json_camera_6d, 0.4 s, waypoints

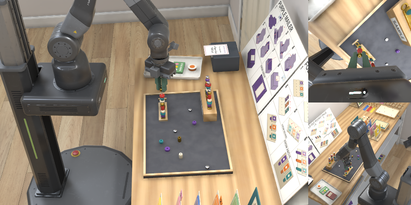R 28 -57 1865, 6 77 64, 81 34 -47, 15. Camera 1244, -6 -77 -64
{"arm": {"position": [0.028, -0.057, 1.865], "rotation": [0.578, -0.550, 0.603, 0.814, 0.335, -0.475], "gripper": 0.015}}

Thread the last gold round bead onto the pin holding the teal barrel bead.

{"arm": {"position": [0.031, -0.042, 1.878], "rotation": [0.578, -0.550, 0.603, 0.814, 0.334, -0.476], "gripper": 0.000}}
